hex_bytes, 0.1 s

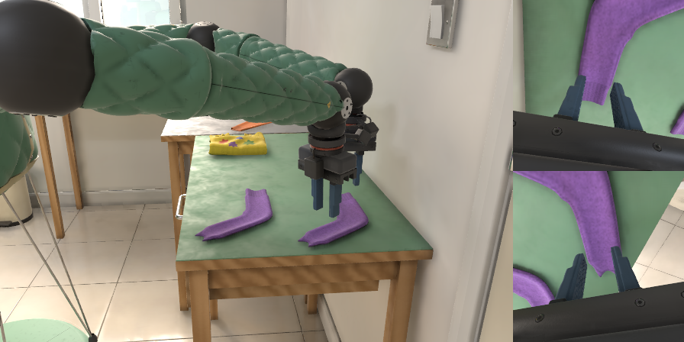R 139 377 802, 5 100 4, 62 0 -78, 33. L 208 377 945, 0 100 -7, -100 0 -8, 33. Base. Camera 1220, 0 35 94, 100 0 0

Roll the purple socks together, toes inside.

7FF808825800800800B377FA805824800800800B29800800800
